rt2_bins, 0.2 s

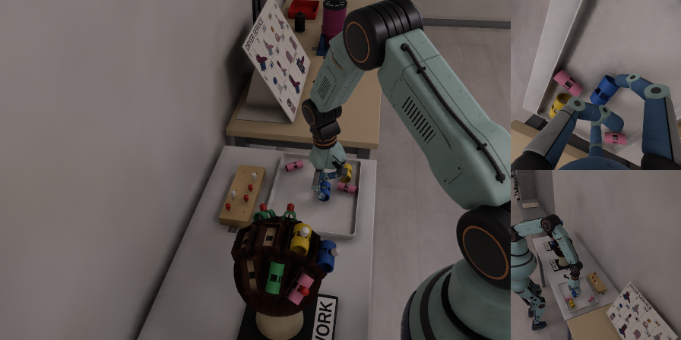R 277 -439 3, -13 -1 -99, 99 5 -13, 58, tips 0 29 102, 36 20 146, -36 21 147. Base. Camera 223 491 867, 21 -73 -65, -97 -23 -5

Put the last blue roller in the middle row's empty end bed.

0 128 128 128 128 128 128 160 128 128 128 127 128 128 129 127 128 128 128 128
